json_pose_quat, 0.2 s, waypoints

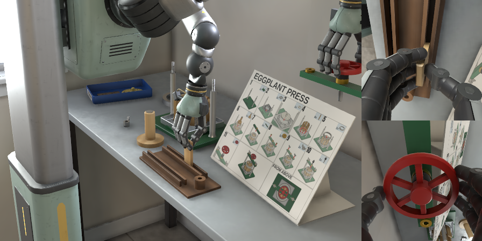R 583 -323 363, 0 1 -100, -100 0 0, 93, tips 0 -57 145, 23 48 146, 0 54 146, -23 50 147. L 320 -12 92, -15 0 -99, 99 -2 -15, 4, tips 0 11 145, 23 -3 145, 0 -11 148, -23 -8 146. Base. Camera -488 -1219 780, 50 77 -39, 84 -54 0
{"right": {"position": [0.583, -0.323, 0.363], "rotation": [0.001, -0.706, 0.708, 0.003], "gripper": 0.093, "thumb": [0.000, -0.057, 0.145], "index": [0.023, 0.048, 0.146], "middle": [0.000, 0.054, 0.146], "ring": [-0.023, 0.050, 0.147]}, "left": {"position": [0.320, -0.012, 0.092], "rotation": [0.054, -0.712, -0.698, 0.055], "gripper": 0.004, "thumb": [0.000, 0.011, 0.145], "index": [0.023, -0.003, 0.145], "middle": [0.000, -0.011, 0.148], "ring": [-0.023, -0.008, 0.146]}, "base": [0.000, 0.000, 0.000]}

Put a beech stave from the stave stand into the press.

{"right": {"position": [0.582, -0.323, 0.367], "rotation": [0.002, -0.706, 0.708, 0.002], "gripper": 0.078, "thumb": [0.000, -0.018, 0.141], "index": [0.023, 0.029, 0.144], "middle": [0.000, 0.032, 0.146], "ring": [-0.023, 0.030, 0.146]}, "left": {"position": [0.320, -0.012, 0.103], "gripper": 0.000, "thumb": [0.000, 0.003, 0.141], "index": [0.023, -0.002, 0.145], "middle": [0.000, -0.003, 0.145], "ring": [-0.023, -0.005, 0.145]}}
